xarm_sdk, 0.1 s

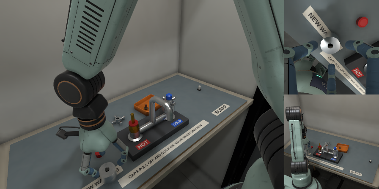R 295 206 80, 0 0 -100, 40 -92 0, 63, tips 0 -39 146, 34 20 147, -34 20 146. Base. Camera -1 254 456, 72 -47 -51, -58 -81 -8
arm.set_servo_cartesian([294.6, 206.4, 79.5, -179.8, -0.2, 23.4])
arm.set_gripper_position(376)
arm.move_thumb(0.0, -39.3, 146.3)
arm.move_index(34.3, 19.7, 146.5)
arm.move_middle(-34.3, 19.5, 146.2)
base.move(0.0, 0.0, 0.0)

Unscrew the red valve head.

arm.set_servo_cartesian([305.3, 182.6, 115.0, -179.8, -0.2, 7.7])
arm.set_gripper_position(378)
arm.move_thumb(0.0, -39.7, 146.2)
arm.move_index(34.7, 20.3, 146.5)
arm.move_middle(-34.3, 19.8, 146.2)
